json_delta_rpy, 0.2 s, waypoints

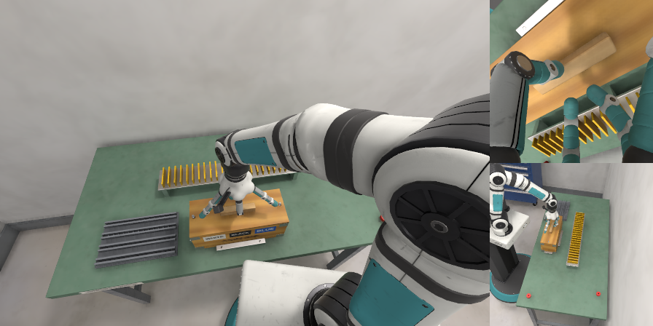R 347 258 197, -1 -1 -100, 96 28 -1, 36, tips 0 -26 146, 112 -36 130, 16 21 147, -15 21 146, -113 -36 129. Base. Camera 15 197 826, 61 7 -79, 12 -99 0

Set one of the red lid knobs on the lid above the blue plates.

{"arm": {"position": {"x": 0.0, "y": 0.0, "z": 8.0}, "rotation": {"roll": 0.4, "pitch": 0.1, "yaw": -0.5}, "grip": 0.24, "index": {"index_x": 0.4, "index_y": -0.3, "index_z": 0.0}, "middle": {"middle_x": 0.5, "middle_y": 0.4, "middle_z": -0.8}, "ring": {"ring_x": -1.0, "ring_y": 0.6, "ring_z": 0.0}, "little": {"little_x": 0.1, "little_y": 0.1, "little_z": 0.1}}, "base": {"forward": -0.1, "left": 0.2, "turn_left": 0.0}}
